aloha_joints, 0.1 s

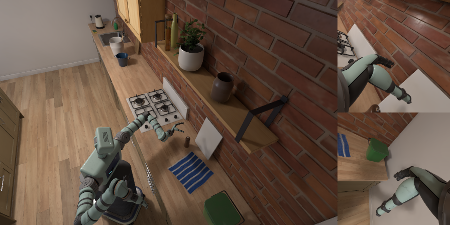R joints 122 75 -62 91 140 -127 91, 457 -239 464, 0 0 -100, 100 0 0, 81, tips 13 -10 103, 18 89 104, 3 90 105. L joints 41 89 -33 119 141 121 -41, 514 513 303, 94 34 0, 34 -94 0, 81, tips 13 10 103, 18 -89 104, 3 -90 105. Torso joints 269. Camera 697 -514 1590, -21 65 -73, 94 34 3
[0.724, 1.560, -0.571, 2.076, 2.462, 2.111, -0.721, 1.00, 0.013, 0.010, 0.103, 0.018, -0.089, 0.104, 0.003, -0.090, 0.105, 2.137, 1.315, -1.078, 1.592, 2.449, -2.221, 1.581, 1.00, 0.013, -0.010, 0.103, 0.018, 0.089, 0.104, 0.003, 0.090, 0.105, 0.269]

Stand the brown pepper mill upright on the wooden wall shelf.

[0.669, 1.518, -0.607, 2.069, 2.386, 2.113, -0.667, 1.00, 0.013, 0.008, 0.104, 0.018, -0.087, 0.105, 0.003, -0.088, 0.105, 2.137, 1.315, -1.078, 1.591, 2.449, -2.221, 1.581, 1.00, 0.013, -0.010, 0.103, 0.018, 0.089, 0.104, 0.003, 0.090, 0.105, 0.269]
